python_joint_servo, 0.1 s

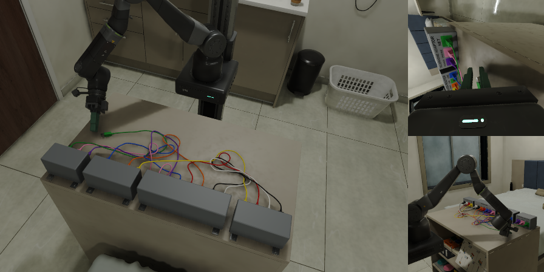R joints 45 57 79 79 48 -33, 580 -313 876, 77 25 -58, -55 -18 -81, 15. Torso joints 487. Base. Camera 1232 287 1739, -66 -15 -74, -30 95 7
arm.servo_j([0.790, 0.997, 1.370, 1.377, 0.835, -0.573])
arm.gripper.move(0.015)
torso.move(0.487)
base.move(0.000, 0.000, 0.000)

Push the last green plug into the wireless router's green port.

arm.servo_j([0.759, 0.962, 1.361, 1.258, 0.801, -0.453])
arm.gripper.move(0.000)
